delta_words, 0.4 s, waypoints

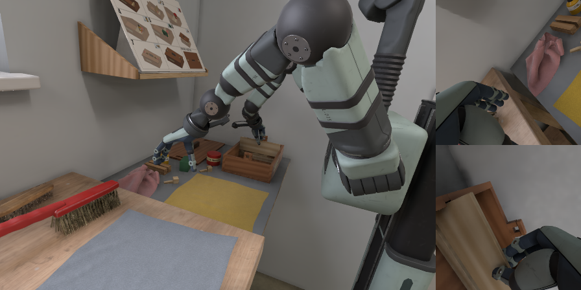R 238 358 1145, 31 95 -1, 36 -11 93, 0, tips 13 33 104, 20 45 105, 6 45 105, -8 36 47. L -81 272 610, 0 100 0, 92 0 -38, 81, tips 13 10 103, 18 -89 104, 3 -89 105, -11 -90 102. Base. Camera 1259, 3 32 95, 99 -10 0

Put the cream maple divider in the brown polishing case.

R down 26 tipaway 0t505537476i493476485m498480487r500499501 L right 1 tipaway 0 B500500500
